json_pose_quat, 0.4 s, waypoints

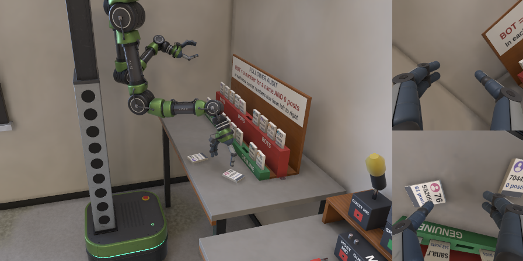R 438 -478 61, -1 3 -100, -43 90 3, 93, tips 0 -55 145, 12 55 147, -12 54 147. L 548 359 376, 99 -9 6, -2 -67 -74, 65, tips 0 42 145, 12 -41 147, -12 -41 147. Base. Camera -63 -1709 824, 26 87 -43, 96 -28 1
{"right": {"position": [0.438, -0.478, 0.061], "rotation": [0.003, 0.221, -0.975, -0.015], "gripper": 0.093, "thumb": [0.000, -0.055, 0.145], "index": [0.012, 0.055, 0.147], "middle": [-0.012, 0.054, 0.147]}, "left": {"position": [0.548, 0.359, 0.376], "rotation": [0.262, -0.614, 0.307, -0.678], "gripper": 0.065, "thumb": [0.000, 0.042, 0.145], "index": [0.012, -0.041, 0.147], "middle": [-0.012, -0.041, 0.147]}, "base": [0.000, 0.000, 0.000]}

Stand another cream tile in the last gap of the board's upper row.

{"right": {"position": [0.338, -0.360, 0.051], "rotation": [0.000, 0.110, -0.994, 0.001], "gripper": 0.092, "index": [0.012, 0.054, 0.147]}, "left": {"rotation": [0.262, -0.615, 0.307, -0.678], "gripper": 0.066, "thumb": [0.000, 0.041, 0.145]}}
